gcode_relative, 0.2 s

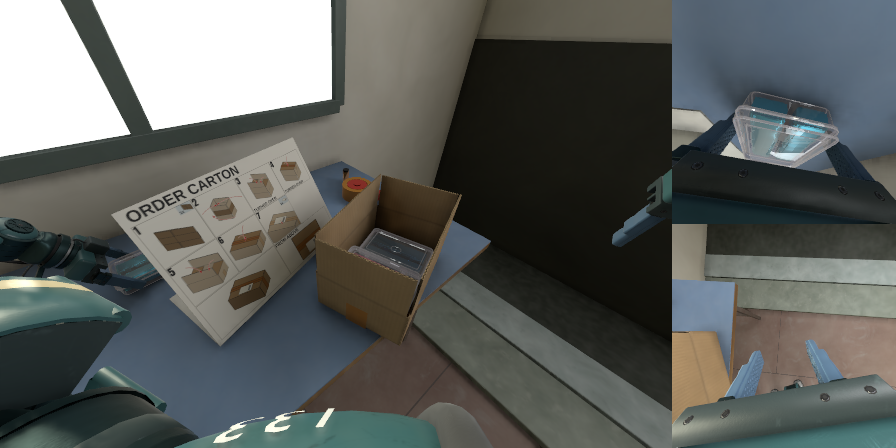R 501 -283 258, 33 -7 -94, -21 -98 0, 60. L 277 651 27, 50 -21 -84, 39 92 0, 110. Base. Head 23 39. Camera 108 33 491, 72 30 -63, 39 -92 0

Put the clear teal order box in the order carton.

T2 G91 G1 X4.6 Y-1.8 Z-0.4 A2.7 B6.8 C-0.1 S110.0
